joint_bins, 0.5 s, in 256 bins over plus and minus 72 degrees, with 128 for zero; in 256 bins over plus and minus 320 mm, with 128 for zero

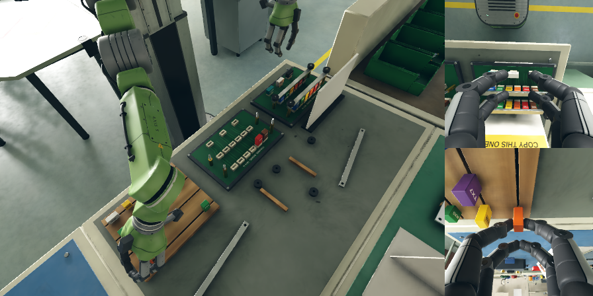R joints 28 39 12 34 126 85 134, 575 -597 920, 0 -53 -85, 100 0 0, 8, tips 18 -12 145, 18 12 145, -18 6 143, -18 -4 142. L joints -8 -39 81 71 63 -151 -19, 408 149 1013, 0 0 -100, 0 100 0, 32, tips 18 24 147, 18 -24 147, -18 -24 147, -18 24 147. Torso joints 818. Base. Camera 799 -498 1492, -43 37 -82, 72 69 -7

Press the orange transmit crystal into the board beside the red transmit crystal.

112 95 159 156 109 169 111 0 128 125 130 128 132 131 128 132 131 128 124 131 128 128 128 128 128 128 128 63 128 128 128 128 128 128 128 128 128 128 128 128 128 128 128 128
